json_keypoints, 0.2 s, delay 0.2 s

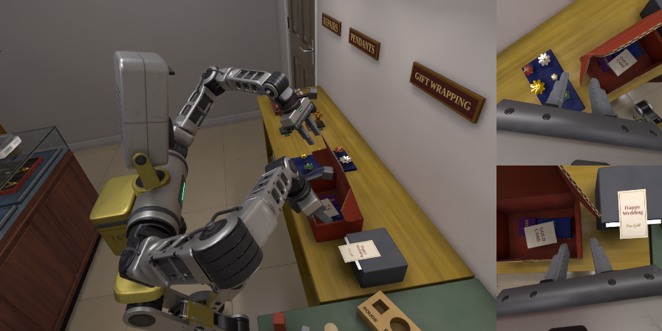R 489 -93 122, 51 5 -86, 16 -99 4, 34. L 528 152 218, 49 -17 -86, -64 -73 -22, 34. Base. Camera 321 -629 728, -2 80 -60, 99 -9 -14
{"right": {"points": [427.7, -98.6, 225.1, 484.4, -66.2, 120.9, 493.0, -119.7, 123.0]}, "left": {"points": [469.9, 172.3, 320.6, 511.2, 132.0, 212.0, 545.8, 171.6, 223.8]}, "base": [0.0, 0.0, 0.000]}

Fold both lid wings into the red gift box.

{"right": {"points": [434.3, -114.5, 285.1, 483.6, -76.2, 179.1, 507.1, -124.5, 186.4]}, "left": {"points": [467.1, 160.0, 313.5, 508.3, 119.3, 205.0, 543.1, 158.9, 216.7]}}
